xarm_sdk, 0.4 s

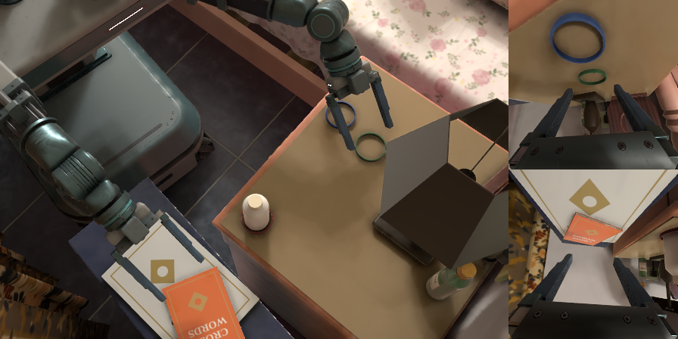R 678 -88 81, 84 11 -53, -13 99 0, 80. L 684 368 42, 71 -10 -70, 14 99 0, 80. Camera 917 -79 1019, -30 21 -93, 64 77 -3
right.set_servo_cartesian([678.2, -88.3, 81.3, 179.8, 57.9, -173.0])
right.set_gripper_position(850)
left.set_servo_cartesian([683.7, 367.7, 42.1, -179.9, 46.0, 171.9])
left.set_gripper_position(850)

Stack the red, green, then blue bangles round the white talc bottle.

right.set_servo_cartesian([678.2, -88.6, 81.2, 179.8, 57.9, -173.0])
left.set_servo_cartesian([699.5, 365.1, 24.5, -180.1, 39.8, 171.7])
